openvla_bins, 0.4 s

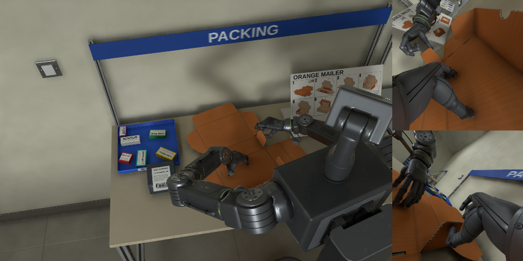R 286 12 1606, -59 43 69, -79 -50 -36, 28, tips 14 12 90, 13 67 91, 6 37 62, -8 33 55, -18 33 50. L 185 168 1572, 6 63 77, -82 47 -32, 81, tips 13 9 103, 18 -89 104, 3 -90 105, -11 -90 102, -24 -88 86. Base. Camera 1327, -5 -65 -76

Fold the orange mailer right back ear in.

98 149 136 119 164 97 87 128 128 128 128 128 128 128 128 128 128 128 128 128 128 128 128 128 128 128 128 128 255 128 128 128 128 128 128 128 128 128 128 128 128 128 128 128 128 128 128
